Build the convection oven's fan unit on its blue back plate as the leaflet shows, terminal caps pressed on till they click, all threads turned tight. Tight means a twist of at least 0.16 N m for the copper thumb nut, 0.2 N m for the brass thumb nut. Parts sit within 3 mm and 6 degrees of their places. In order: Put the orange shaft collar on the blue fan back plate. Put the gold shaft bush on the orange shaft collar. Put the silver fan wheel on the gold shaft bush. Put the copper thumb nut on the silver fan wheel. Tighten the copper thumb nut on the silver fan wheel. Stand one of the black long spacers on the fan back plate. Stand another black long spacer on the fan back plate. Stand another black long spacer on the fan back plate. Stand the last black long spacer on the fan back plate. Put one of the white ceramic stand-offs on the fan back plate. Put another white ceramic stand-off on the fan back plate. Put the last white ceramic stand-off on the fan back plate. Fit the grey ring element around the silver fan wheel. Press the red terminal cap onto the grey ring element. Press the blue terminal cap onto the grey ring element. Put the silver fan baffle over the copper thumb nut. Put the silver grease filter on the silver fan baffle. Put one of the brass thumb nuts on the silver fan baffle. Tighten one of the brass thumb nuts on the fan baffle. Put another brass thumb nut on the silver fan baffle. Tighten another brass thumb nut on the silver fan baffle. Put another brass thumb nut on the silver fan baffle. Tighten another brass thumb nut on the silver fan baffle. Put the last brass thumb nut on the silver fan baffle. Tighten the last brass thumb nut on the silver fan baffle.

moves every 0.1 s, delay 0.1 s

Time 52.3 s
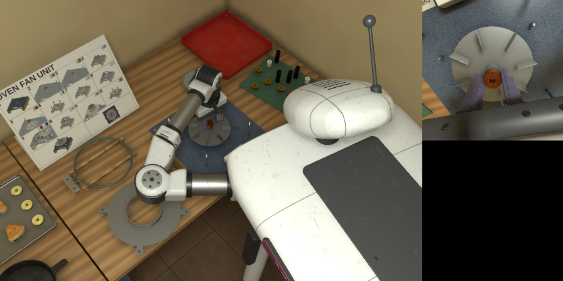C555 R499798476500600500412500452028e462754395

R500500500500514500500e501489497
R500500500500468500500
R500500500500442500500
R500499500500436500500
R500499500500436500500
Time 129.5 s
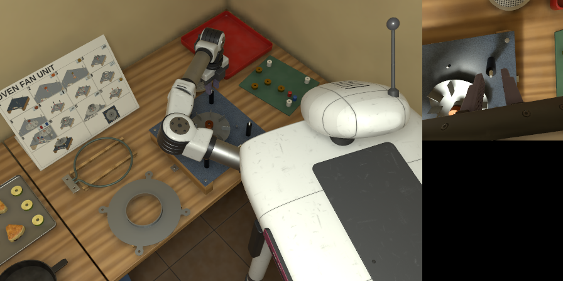C555 R503790510500600500569500572031e478734423

R549491506500512500500e509494522
R553500507500517500500
R554508507500520500500
R553511507500520500500
R553515507500521500500
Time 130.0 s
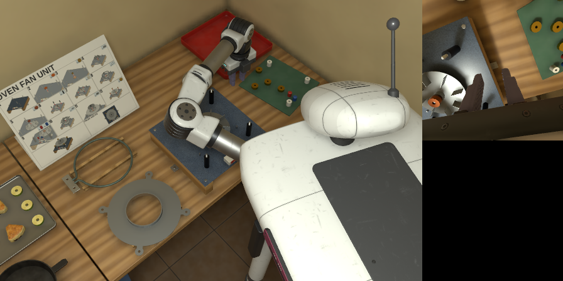C555 R526785513500600500584500554031e482731434

R552517507500521500500
R551520507500521500500
R550521507500521499500
R549524506500521499500
R548526506500520500500
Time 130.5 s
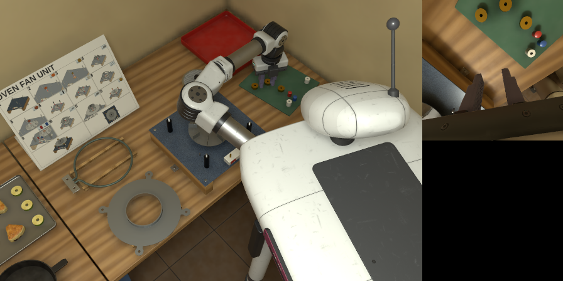C555 R553794516500600500598500520031e490735451

R545529505500516500500
R540531505500512500500
R526530504500507500500e514519520
R514527502
R505521501
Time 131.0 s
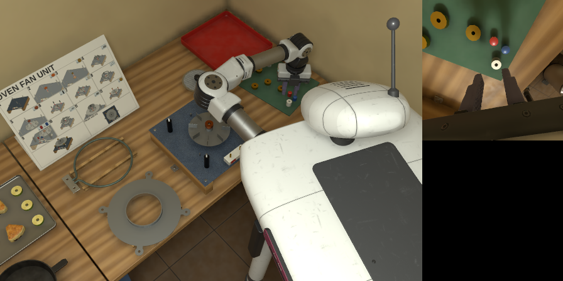C555 R574809519499600499600500494031e500743467

R501515500
R500507500
hold
R500500500
hold
R500501500
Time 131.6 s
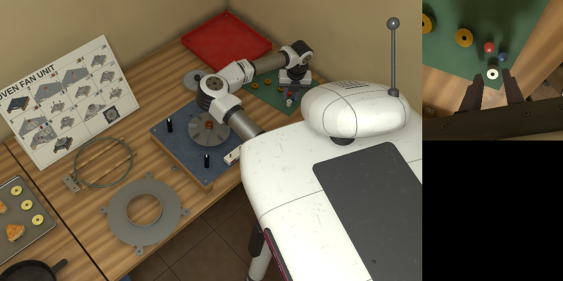C555 R575816519500600500600500494031e501747468

R500508499
R499516497
R500518498
R500515499
R500509500
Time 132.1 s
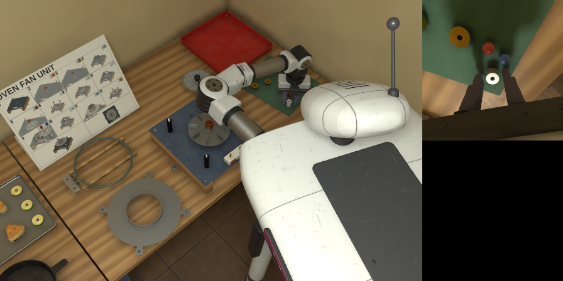C555 R575821519500600499600500494031e501749468

hold
hold
R500500500500501500469
hold
hold
hold
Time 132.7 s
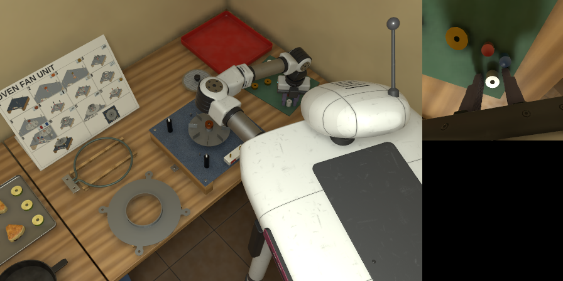C555 R575823518500600500600500493030e501750468

hold
hold
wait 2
R499490499
R496480497
R487469489
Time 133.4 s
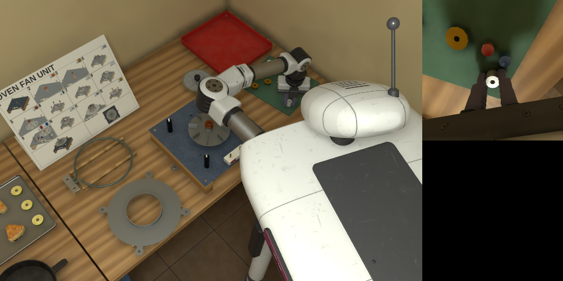C555 R575822518500600499600500493019e501750468

R476465481500499500500
R467463474
R462465471500499500500
R460468469500499500500
R459470468
